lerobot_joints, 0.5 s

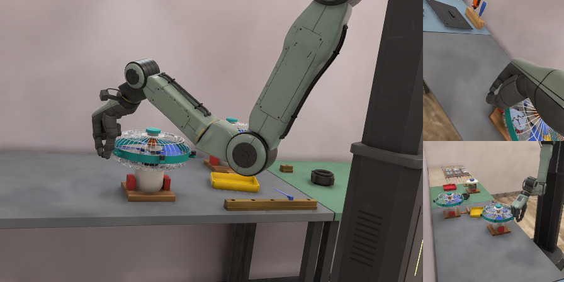R joints -16 13 108 -14 -85 19, 629 125 159, 1 -1 -100, 99 -11 1, 2, tips 20 41 149, 22 71 151, 8 53 80, -14 50 71. Torso joints 721. Base. Camera -369 885 466, 62 -76 -20, -75 -65 12
{"j1.pos": -16.1, "j2.pos": 12.7, "j3.pos": 107.6, "j4.pos": -14.0, "j5.pos": -85.4, "j6.pos": 19.3, "grip.pos": 2, "thumb_x.pos": 20.4, "thumb_y.pos": 40.8, "thumb_z.pos": 148.9, "index_x.pos": 21.5, "index_y.pos": 70.8, "index_z.pos": 151.1, "middle_x.pos": 8.3, "middle_y.pos": 53.0, "middle_z.pos": 79.9, "ring_x.pos": -13.8, "ring_y.pos": 50.1, "ring_z.pos": 71.1, "t1.pos": 721.5, "forward.pos": 0.0, "left.pos": 0.0, "turn_left.pos": 0.0}

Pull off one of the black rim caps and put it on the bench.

{"j1.pos": -24.7, "j2.pos": 18.9, "j3.pos": 83.5, "j4.pos": -24.7, "j5.pos": -72.2, "j6.pos": 40.7, "grip.pos": 0, "thumb_x.pos": 21.2, "thumb_y.pos": 46.4, "thumb_z.pos": 147.6, "index_x.pos": 22.5, "index_y.pos": 63.7, "index_z.pos": 148.1, "middle_x.pos": 8.4, "middle_y.pos": 53.0, "middle_z.pos": 79.9, "ring_x.pos": -13.8, "ring_y.pos": 50.1, "ring_z.pos": 71.0, "t1.pos": 721.5, "forward.pos": 0.0, "left.pos": 0.0, "turn_left.pos": 0.0}
